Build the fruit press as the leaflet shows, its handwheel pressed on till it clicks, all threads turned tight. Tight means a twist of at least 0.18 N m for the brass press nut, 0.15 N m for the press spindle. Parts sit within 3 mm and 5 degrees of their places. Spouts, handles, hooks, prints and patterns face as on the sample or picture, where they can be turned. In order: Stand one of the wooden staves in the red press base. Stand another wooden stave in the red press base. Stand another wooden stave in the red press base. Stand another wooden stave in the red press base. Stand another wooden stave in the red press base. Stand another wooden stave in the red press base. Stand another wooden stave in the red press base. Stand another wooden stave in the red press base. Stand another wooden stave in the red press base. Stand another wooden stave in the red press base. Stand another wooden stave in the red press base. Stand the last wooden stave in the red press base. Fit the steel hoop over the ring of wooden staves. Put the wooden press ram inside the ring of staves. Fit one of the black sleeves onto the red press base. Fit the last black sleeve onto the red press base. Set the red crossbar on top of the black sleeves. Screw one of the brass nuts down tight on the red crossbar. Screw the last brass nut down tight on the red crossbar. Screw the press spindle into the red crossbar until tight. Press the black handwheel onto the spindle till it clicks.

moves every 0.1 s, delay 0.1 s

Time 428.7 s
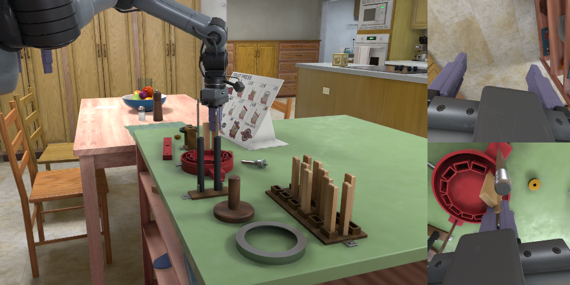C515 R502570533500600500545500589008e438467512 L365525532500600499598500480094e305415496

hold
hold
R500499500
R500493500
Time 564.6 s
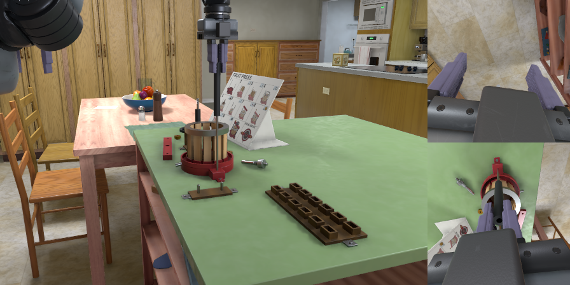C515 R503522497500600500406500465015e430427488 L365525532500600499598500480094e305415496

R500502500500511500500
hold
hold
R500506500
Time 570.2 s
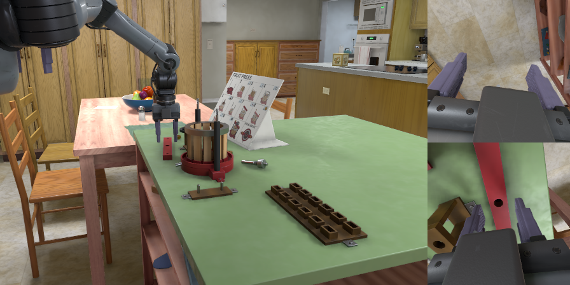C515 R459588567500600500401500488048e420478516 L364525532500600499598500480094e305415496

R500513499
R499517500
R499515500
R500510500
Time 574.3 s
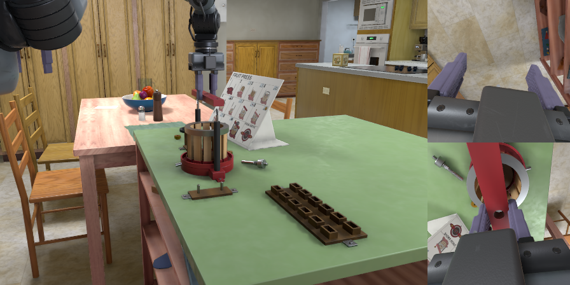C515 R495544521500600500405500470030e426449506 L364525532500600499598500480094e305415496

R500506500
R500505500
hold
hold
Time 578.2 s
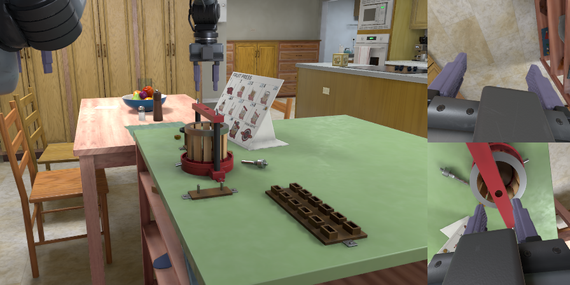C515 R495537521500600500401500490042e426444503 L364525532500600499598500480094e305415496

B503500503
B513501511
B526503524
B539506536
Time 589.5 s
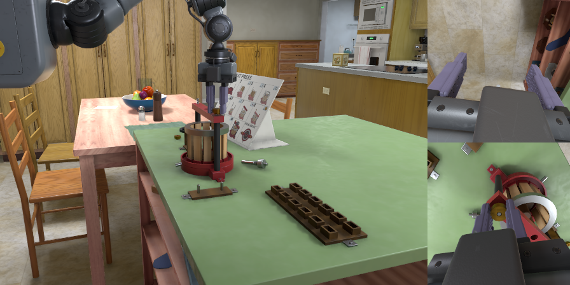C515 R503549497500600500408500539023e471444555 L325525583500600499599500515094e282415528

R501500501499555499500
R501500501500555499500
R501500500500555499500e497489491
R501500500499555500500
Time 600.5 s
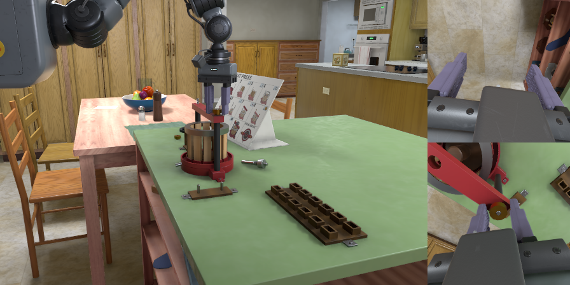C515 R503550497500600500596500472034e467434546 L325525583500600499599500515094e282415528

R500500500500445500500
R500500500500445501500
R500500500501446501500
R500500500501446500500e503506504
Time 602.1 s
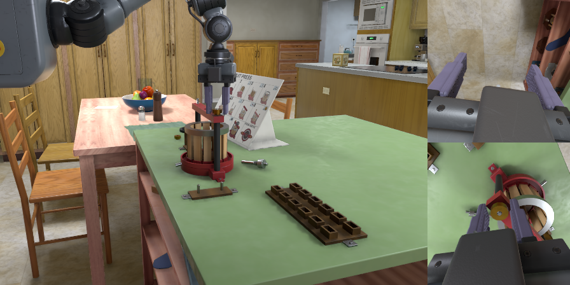C515 R503549497500600500401500510034e472450558 L325525583500600499599500515094e282415528

R500500499500446500500
R500500500501445500500
R500500500501449501500
R500500500500468500500
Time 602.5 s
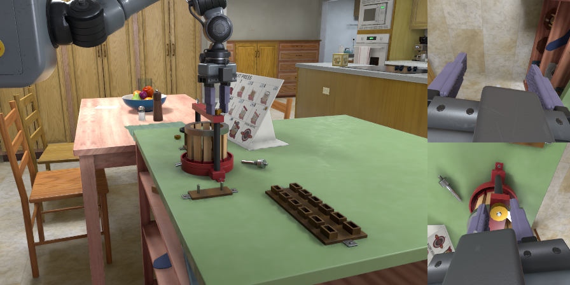C515 R503549497500600500425500434034e473454560 L325525583500600499599500515094e282415528

R500500500500489500500
hold
R500500500500500500492
hold
hold
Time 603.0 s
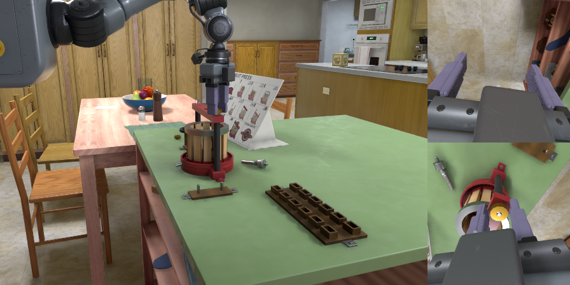C515 R503549497500600500438500421034e474455560 L325525583500600499599500515094e282415528

hold
hold
R500500500500500500492
hold
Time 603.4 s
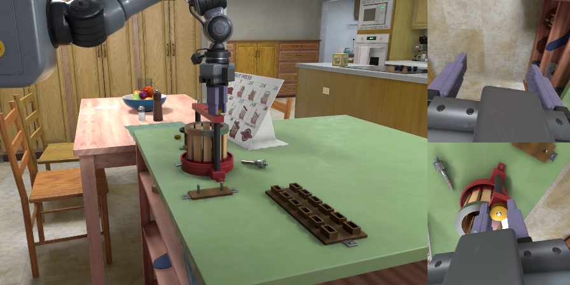C515 R503549497500600500438500421024e474455560 L325525583500600499599500515094e282415528

hold
R500500500500504500500
R500500500500523500492
R500500500500544500500
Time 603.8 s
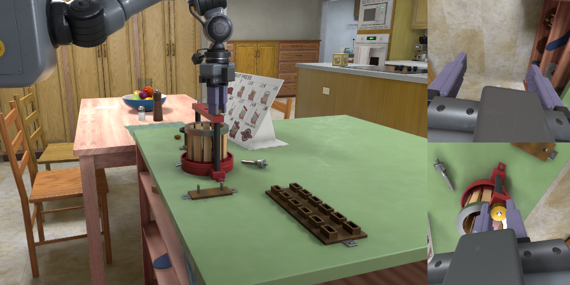C515 R503549497500600500433500426024e474455560 L325525583500600499599500515094e282415528

R500500500500553500500e498490494
R500500500500555500500
R500500500499555500500
R500500500499555500500
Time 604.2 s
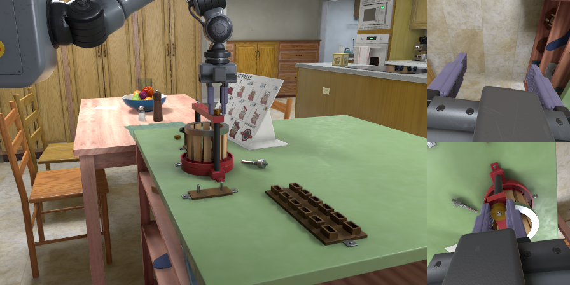C515 R503549497500600500400500496023e473451558 L325525583500600499599500515094e282415528

R501500500500555500500
R501500500500556500500
R501500500499556500500
R501500500499555500500
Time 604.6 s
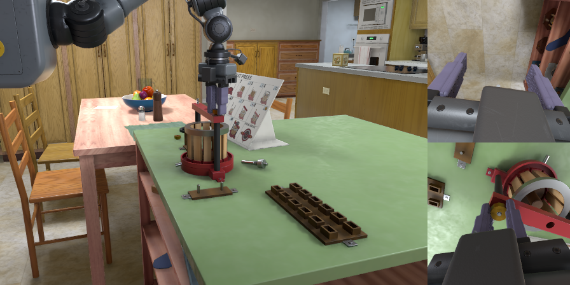C515 R503549497500600500430500571023e472448557 L325525583500600499599500515094e282415528

R501500500499555500500e497489493
R501500500499555499500
R502500499499555499500
R502500499499555499500
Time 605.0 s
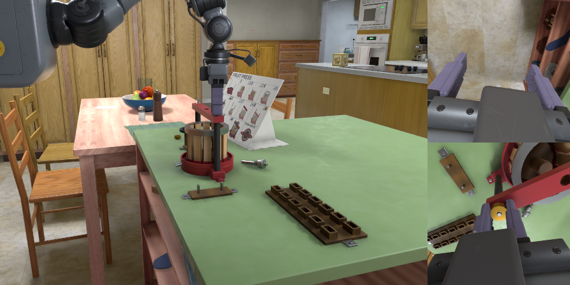C515 R503550497500600500506500600023e471444554 L325525583500600499599500515094e282415528

R502500499499555500500
R501500499499555500500
R501500499499555500500
R501500499499555500500
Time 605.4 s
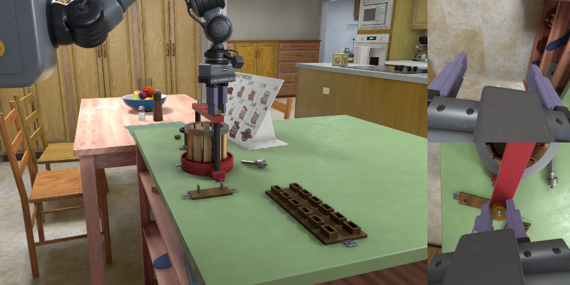C515 R503550497500600501578500563023e470440551 L325525583500600499599500515094e282415528

R501500499498556500500e496490492
R501500498498556500500
R501500498499555500500
R501500498499555500500
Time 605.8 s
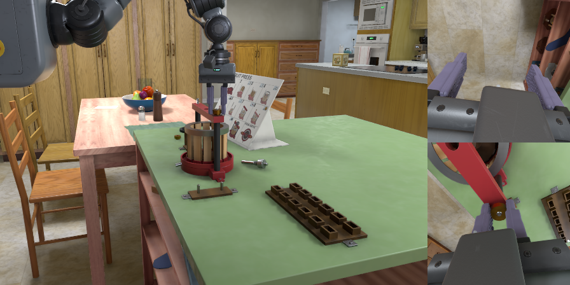C515 R503550497500600500599500484023e468435548 L325524583500600500599500515094e282415528

R501500498499555500500
R500500499499556500500
R500500499499556500500
R500500499499551500500
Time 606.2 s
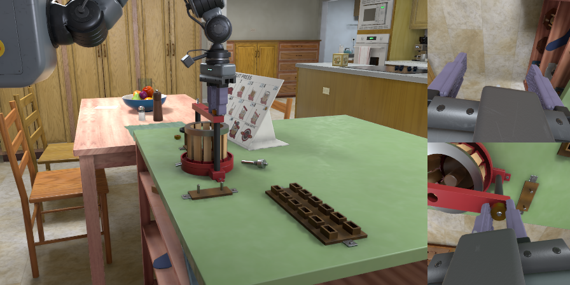C515 R503550497500600500554500416023e467432544 L325525583500600499599500515094e282415528

R500500499499532500500
hold
hold
hold
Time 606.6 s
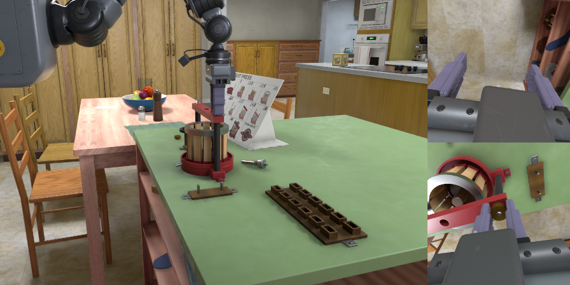C515 R503550497500600500519500402023e466430541 L325525583500600499599500515094e282415528

R500500499500500500511
hold
hold
hold
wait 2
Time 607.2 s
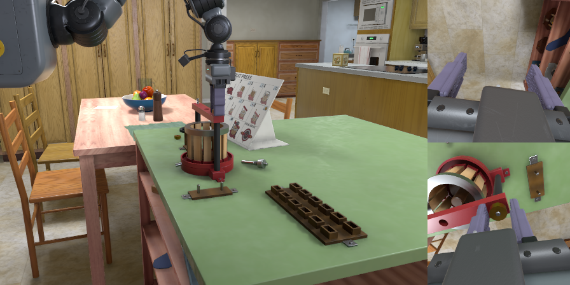C515 R503550497500600500518500402034e466430541 L325525583500600499599500515094e282415528

R500500500500488500500
R500500500500466500500
R500500500500450500500e501507508
R500501500500446500500
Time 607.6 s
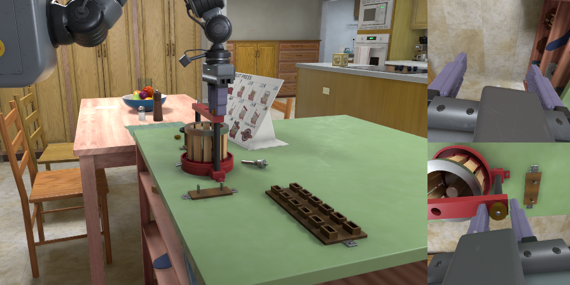C515 R503550497500600500550500413034e467431543 L325525583500600499599500515094e282415528

R500500500500445500500
R500500500500445500500
R500500500500445500500
R500500500500445500500
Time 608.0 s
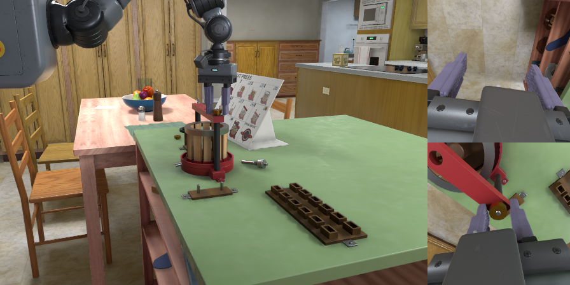C515 R503550497500600500598500478034e468435547 L325524583500600500599500515094e282415528

R500500500500446501500
R500500500500446501500
R500500500501445500500e503507505
R500500501501445500500
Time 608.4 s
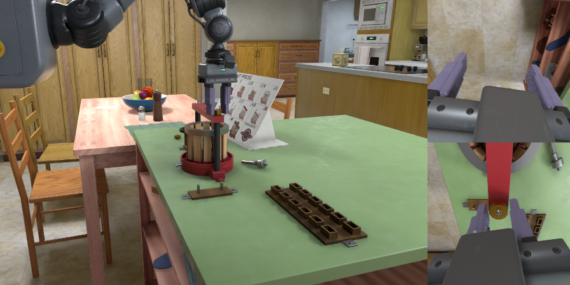C515 R503550497500600500582500557034e469439551 L325525583500600499599500515094e282415528

R500500500500445500500
R500501500500445500500
R500501500501445500500
R500500500501445500500
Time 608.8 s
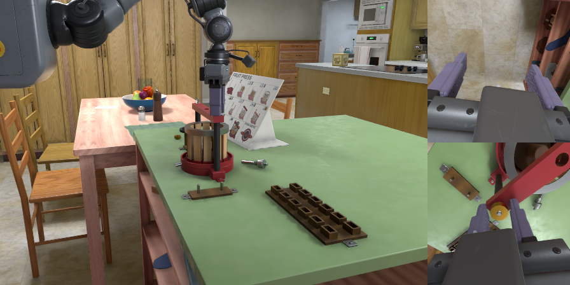C515 R503550497500600500513500599034e470443554 L325525583500600499599500515094e282415528

R500499500500446500500
R500500500500446500500
R500500500500445500500e502506503
R500500500500445500500
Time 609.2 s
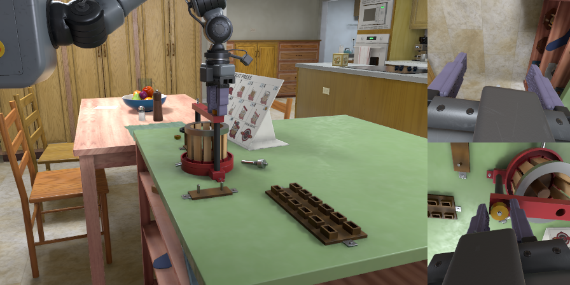C515 R503550497500600500436500577034e472447556 L325525583500600499599500515094e282415528

R500500500501445501500
R500500500501445501500
R500500499500446500500
R500500500500446500500
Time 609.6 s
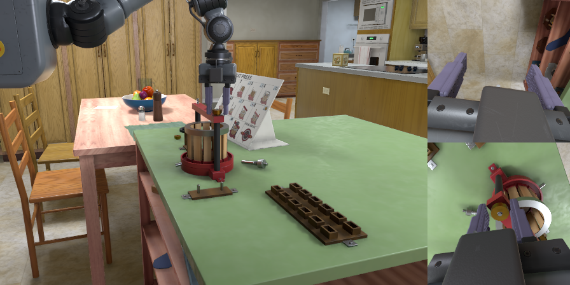C515 R503550497500600500400500504034e473451558 L326525583500600499599500515094e282415528

R500500500501445500500
R500500500501445500500
R500500500500458500500
R500500500500480500500
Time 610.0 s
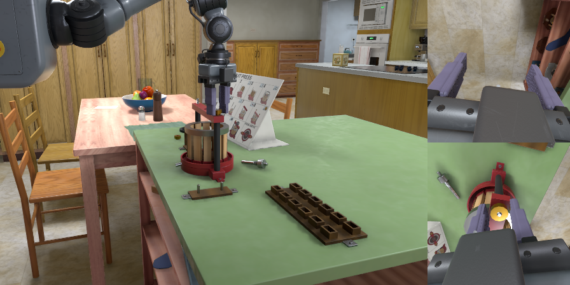C515 R503550497500600500428500431034e474455560 L325525583500600499599500515094e282415528

hold
hold
R499500500500500500492
hold
R500500500
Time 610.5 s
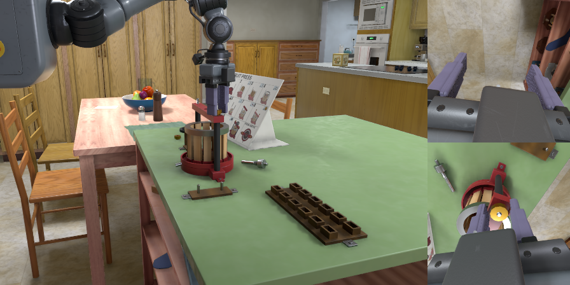C515 R503550497500600500435500424034e474455560 L325525583500600499599500515094e282415528

hold
R500500500500500500492
hold
hold
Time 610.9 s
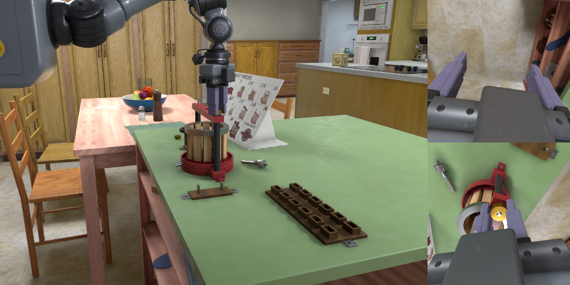C515 R503550497500600500435500424024e474455560 L326525583500600499599500515094e282415528

hold
R500500500500500500492
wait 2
R500500500500522500500
R500500500500544500500e498491496
R500500500499551500500
R500500500499552500500
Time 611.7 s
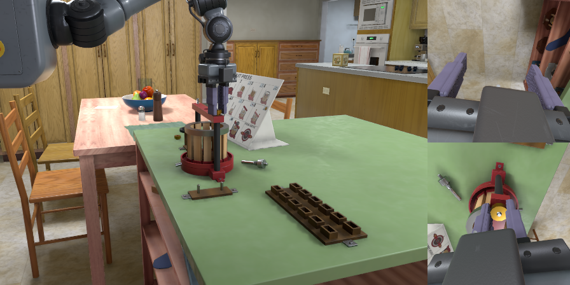C515 R503550497500600500414500448023e474454559 L325525583500600499599500515094e282415528

R500500500500552500500
R500500500500552500500
R501500500500552500500
R501499500500552500500
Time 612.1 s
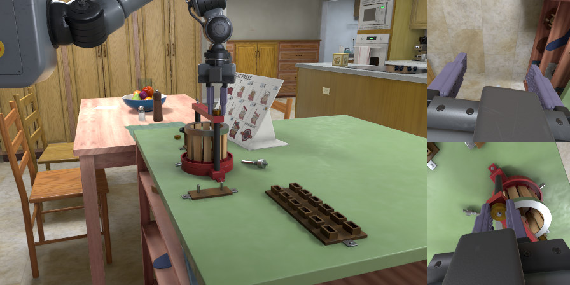C515 R503550497500600500403500524023e473450558 L325525583500600499599500515094e282415528

R501499500499552500500
R501499500499552500500e496489494
R501499500500552500500
R502499500500552499500
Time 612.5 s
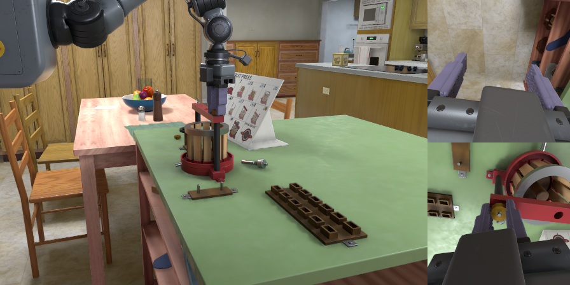C515 R503550497500600500449500586023e471446556 L325525583500600499599500515094e282415528

R502499500499552499500
R502499499499552500500
R502498499499552500500
R502498499499552499500
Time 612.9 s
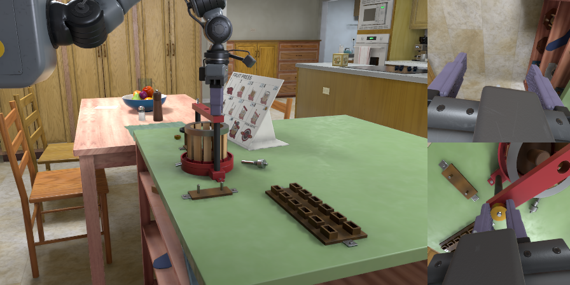C515 R503550497499600500525500597023e470443553 L325524583500600500599500515094e282415528

R502498499499552499500
R502498499499552500500
R501498499499552500500
R501498498499552500500
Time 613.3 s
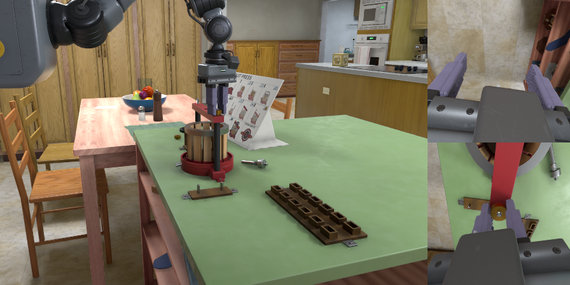C515 R503550497500600501586500551023e469439550 L325524583500600499599500515094e282415528

R501498498499552500500e495489492
R501497498498552500500
R501497498499553500500
R501497498499549500500
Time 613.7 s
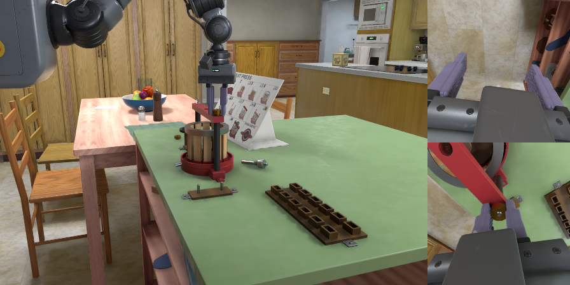C515 R503550497500600500597500475023e468435547 L325525583500600499599500515094e282415528

R500497498499530500500
R500497498499511500500
hold
hold
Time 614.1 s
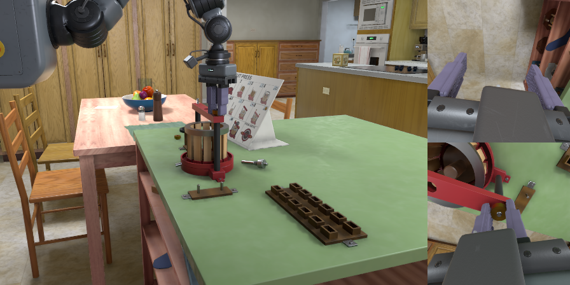C515 R503550497500600500575500434023e467433545 L325524583500600500599500515094e282415528

R500497498499518500500
R500497498499537500500
R500497499499544500500
R500497499499542500500
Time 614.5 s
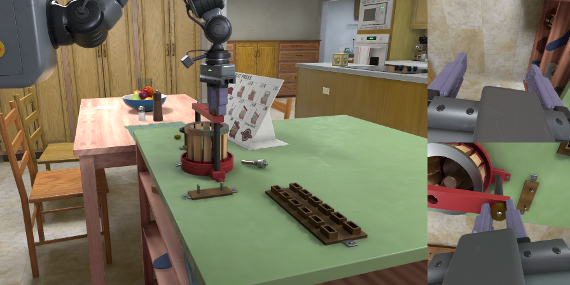C515 R503550497501600500554500416023e467432543 L325524583500600500599500515094e282415528

R500497499500526501500
R500497499500509501500
hold
hold
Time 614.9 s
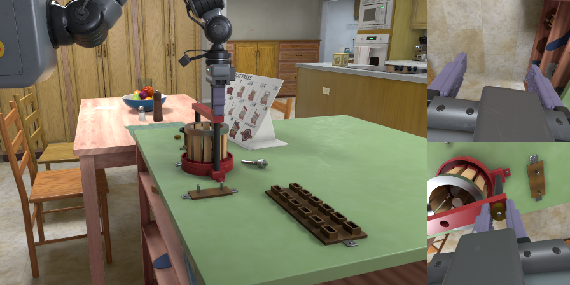C515 R503550497500600500516500401023e466430541 L325525583500600499599500515094e282415528

R500497499500499500511
hold
hold
hold
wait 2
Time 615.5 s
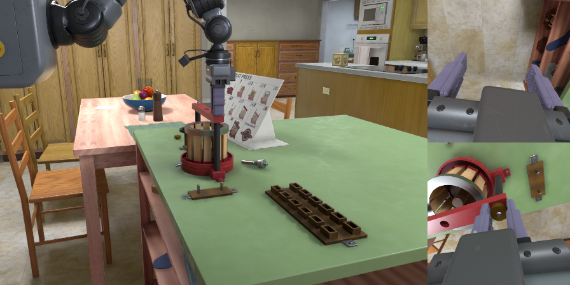C515 R503550497500600500516500401032e466430541 L325524583500600499599500515094e282415528

R499501501500496500500
R500501500500477500500
R500500500500456500500
R500500500500447500500e503506508
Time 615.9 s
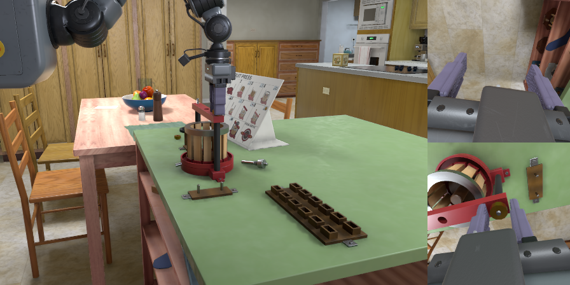C515 R503549497500600500531500405034e466430542 L325525583500600499599500515094e282415528

R500500500500446500500
R500501500500445501500
R500501500500445501500
R500500500501445500500
